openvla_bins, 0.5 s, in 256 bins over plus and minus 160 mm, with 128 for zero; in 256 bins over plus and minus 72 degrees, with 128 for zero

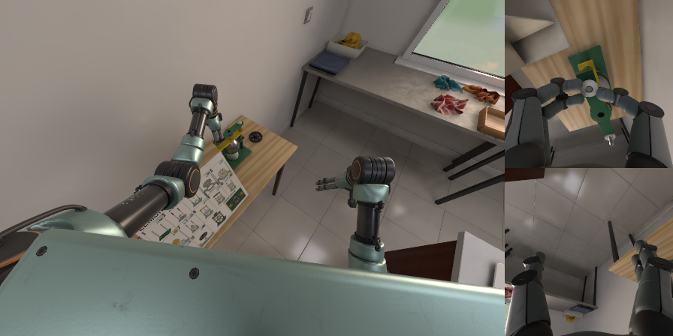R 328 74 637, 15 29 95, -98 -5 17, 126, tips 0 -75 146, 12 74 147, -12 74 147. L -168 -143 796, -2 49 87, -47 -77 42, 16, tips 0 19 130, 12 -16 131, -12 -13 131. Base. Camera 842, 0 -53 -85

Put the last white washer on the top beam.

128 128 128 128 128 128 255 128 128 128 128 128 128 128 128 128 128 133 136 128 128 128 2 128 128 128 128 128 128 128 128 128 128 128 128
